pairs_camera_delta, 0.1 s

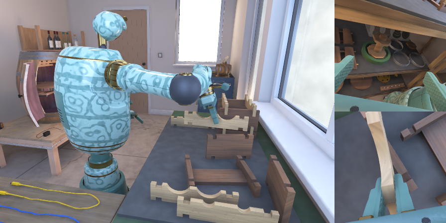R 213 38 893, 34 92 17, -30 28 -91, 15. L -215 75 1409, 69 54 -49, -59 4 -80, 110. Base. Camera 487, 1 -95 -30

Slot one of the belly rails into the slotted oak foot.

R: position x=-8 y=+14 z=-40 rotation rx=+0.1 ry=-8.6 rz=-2.7 grip=-14 | L: position x=+0 y=+0 z=+0 | base forward=+0 left=+0 turn_left=+0.0
